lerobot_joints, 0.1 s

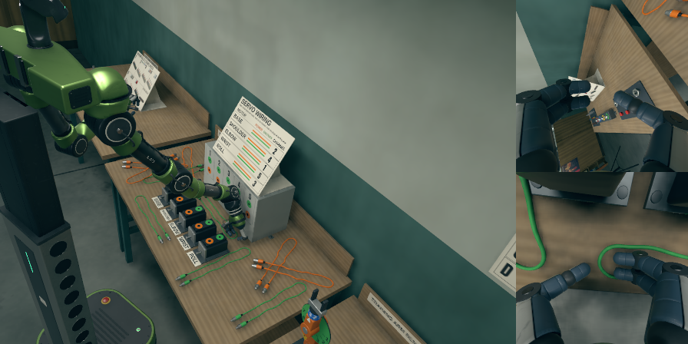R joints 13 31 28 -45 -64 -71, 556 -400 1, 0 0 -100, 15 99 0, 29, tips 0 -24 129, 12 22 131, -12 22 131. L joints 17 14 104 -1 -97 -2, 660 403 335, 83 25 -49, -48 -10 -87, 30, tips 0 24 130, 12 -22 130, -12 -22 130. Torso joints 816. Base. Camera -525 -1141 1359, 69 42 -59, 59 -80 11
{"right_j1.pos": 12.7, "right_j2.pos": 30.8, "right_j3.pos": 27.8, "right_j4.pos": -45.5, "right_j5.pos": -64.0, "right_j6.pos": -71.1, "right_grip.pos": 23, "right_thumb_x.pos": 0.0, "right_thumb_y.pos": -23.7, "right_thumb_z.pos": 129.1, "right_index_x.pos": 11.5, "right_index_y.pos": 22.5, "right_index_z.pos": 130.7, "right_middle_x.pos": -11.5, "right_middle_y.pos": 22.5, "right_middle_z.pos": 130.7, "left_j1.pos": 17.4, "left_j2.pos": 13.6, "left_j3.pos": 104.0, "left_j4.pos": -1.3, "left_j5.pos": -97.1, "left_j6.pos": -2.4, "left_grip.pos": 23, "left_thumb_x.pos": 0.0, "left_thumb_y.pos": 24.2, "left_thumb_z.pos": 129.7, "left_index_x.pos": 11.5, "left_index_y.pos": -22.5, "left_index_z.pos": 130.5, "left_middle_x.pos": -11.5, "left_middle_y.pos": -22.5, "left_middle_z.pos": 130.5, "t1.pos": 816.1, "forward.pos": 0.0, "left.pos": 0.0, "turn_left.pos": 0.0}

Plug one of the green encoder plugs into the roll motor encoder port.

{"right_j1.pos": 12.8, "right_j2.pos": 30.9, "right_j3.pos": 27.5, "right_j4.pos": -45.4, "right_j5.pos": -63.8, "right_j6.pos": -71.0, "right_grip.pos": 19, "right_thumb_x.pos": 0.0, "right_thumb_y.pos": -19.7, "right_thumb_z.pos": 130.1, "right_index_x.pos": 11.5, "right_index_y.pos": 17.5, "right_index_z.pos": 130.7, "right_middle_x.pos": -11.5, "right_middle_y.pos": 17.5, "right_middle_z.pos": 130.7, "left_j1.pos": 17.3, "left_j2.pos": 13.7, "left_j3.pos": 104.0, "left_j4.pos": -1.3, "left_j5.pos": -97.1, "left_j6.pos": -2.3, "left_grip.pos": 23, "left_thumb_x.pos": 0.0, "left_thumb_y.pos": 24.2, "left_thumb_z.pos": 128.9, "left_index_x.pos": 11.5, "left_index_y.pos": -22.6, "left_index_z.pos": 130.3, "left_middle_x.pos": -11.5, "left_middle_y.pos": -22.6, "left_middle_z.pos": 130.3, "t1.pos": 816.0, "forward.pos": 0.0, "left.pos": 0.0, "turn_left.pos": 0.0}
